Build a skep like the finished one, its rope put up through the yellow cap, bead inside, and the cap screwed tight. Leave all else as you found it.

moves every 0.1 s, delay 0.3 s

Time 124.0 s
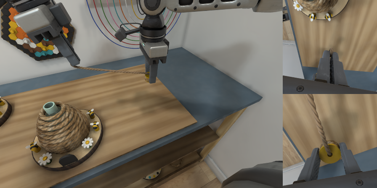C544 R509569339500600500476500597037e578508317 L459548327525597506476500597004e408507263 E476543

R467488483500499500500e472487503 L463493502500505500500
R459486479e464484502 L454497503500505500500
R454485477500499500500e458486501 L449503504500506500500
R451487475e455488499 L448511504501506500500
R450490474500499501500e453491497 L450519504501506501500
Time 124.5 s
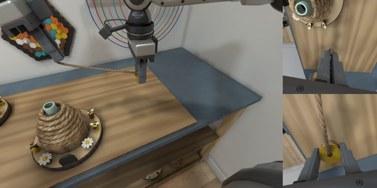C544 R499566334500600500475500597037e569504319 L447545327526597505481500598004e404508260 E476543

R450492474500498501500e453493494 L455528503501507501500
R451495474e452496492 L461535503501507501500
R450497475500499500500e451499489 L468542500500507501500
R452499475500499500500e452502486 L476545496500507500500
R458502478e459504486 L486542492500506500500
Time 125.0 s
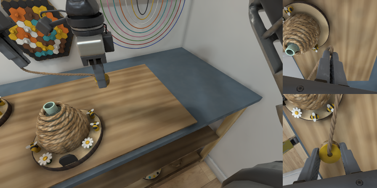C544 R472559320500600500473500596037e544498318 L420553329526597503493499600004e398514258 E476543

R465503482500499501500e467505487 L494536490499504500500
R474502487e476504489 L498526490499503500500
R483502491 L500517492500503500500
R492501496 L500508495
hold
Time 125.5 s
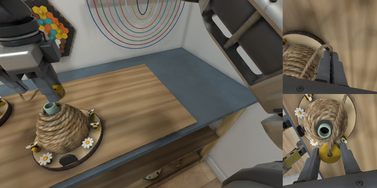C544 R448559308501600500471500596037e520499311 L409575327526597499504500600004e393525255 E476543

hold
R500500500
hold
L501500500500500500517
hold
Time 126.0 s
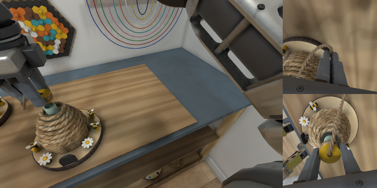C544 R443559305500600500471500596037e515500309 L408580324526597498507500600004e391527253 E476543

hold
hold
R500501500 L499500500
R500506500 L497498500500500499500
R499511500 L495497498500500497500
R499511500 L503505486499500492500
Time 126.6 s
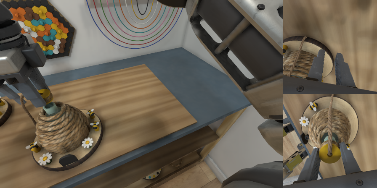C544 R443559305500600500471500596037e515500308 L409580324526597498507500600021e391527253 E476543

R499509500 L514515472499500488500
R499507500 L519521466499500487500e480514468
R500507500 L521521467499500487500
R500508500 L521523476499500490500
R501510500 L520526486499500494500
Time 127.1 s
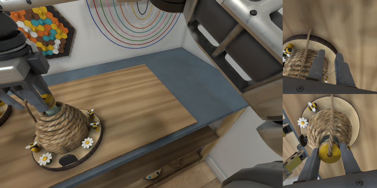C544 R443564305500600500471500596037e514503309 L411584316538592497507500600021e385532244 E476543

R502509500 L516523494
L511518498500500499500
L506514500
L502510500
L500505500
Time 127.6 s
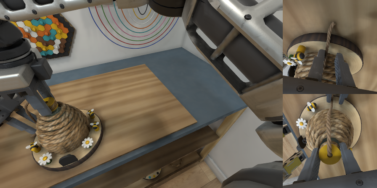C544 R443567305500600500471500596037e514504310 L421595307550587496507500600021e382538238 E476543

L500505500
hold
hold
R500501501500520500500e499494496
R500501501500541500500
R500501501500549500500e498490493
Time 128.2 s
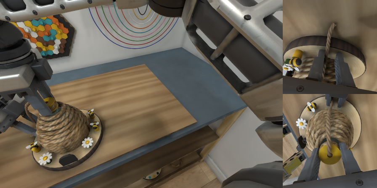C544 R443567305500600500471500596037e514504310 L422599307550586496507500600020e382540239 E476543

R500501501499551500500
R500501501499553500500e498490492
R500501501500553499500
R500501501500553499500e497489490
R501501501500553500500e499493494
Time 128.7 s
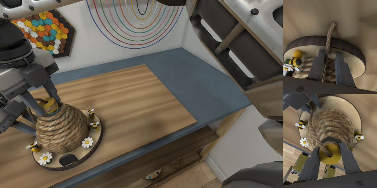C544 R443567305499600500557500582037e514498306 L422599307550586496507500600020e382540239 E476543

R501501500500553500500
R501501500500553500500e501498499
R500501500500553500500
R500501500499552500500e501501502
R500501500499547500500
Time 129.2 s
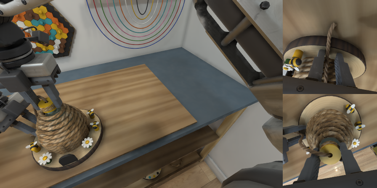C544 R443567306500600501600500506037e513495303 L422598307550586496507500600020e382540239 E476543

R500501500500539500500e502502503
R500501500500523500500
hold
R500501500500501500500
hold
